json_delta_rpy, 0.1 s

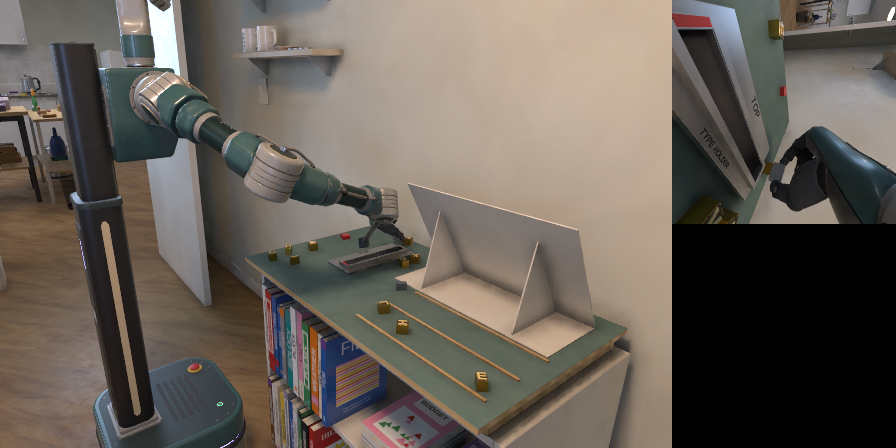R 599 -366 115, 76 -2 -65, 3 100 0, 11, tips 16 28 124, 15 65 125, 7 44 66, -10 42 59, -22 41 54. Base. Camera -263 -1264 569, 55 77 -32, 81 -59 -1

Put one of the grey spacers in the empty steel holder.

{"arm": {"position": {"x": 0.4, "y": -2.6, "z": -4.2}, "rotation": {"roll": -3.0, "pitch": 0.4, "yaw": 0.0}, "grip": 0.00}}
